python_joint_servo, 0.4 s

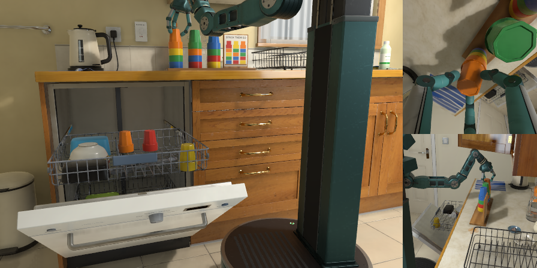R joints 60 80 73 -3 -103 -163, 398 -514 1093, 23 -8 -97, -25 96 -14, 47, tips 0 -31 152, 28 16 152, -28 16 152. Torso joints 485. Base. Camera 440 983 890, -10 -98 -19, -99 11 -1
arm.servo_j([1.045, 1.389, 1.269, -0.054, -1.804, -2.844])
arm.gripper.move(0.047)
arm.move_thumb(0.000, -0.031, 0.152)
arm.move_index(0.028, 0.016, 0.152)
arm.move_middle(-0.028, 0.016, 0.152)
torso.move(0.485)
base.move(0.000, 0.000, 0.000)

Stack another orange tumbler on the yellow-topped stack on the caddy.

arm.servo_j([1.063, 1.431, 1.254, -0.012, -1.812, -2.815])
arm.gripper.move(0.057)
arm.move_thumb(0.000, -0.038, 0.152)
arm.move_index(0.034, 0.020, 0.152)
arm.move_middle(-0.034, 0.020, 0.152)
base.move(0.000, 0.000, -0.001)
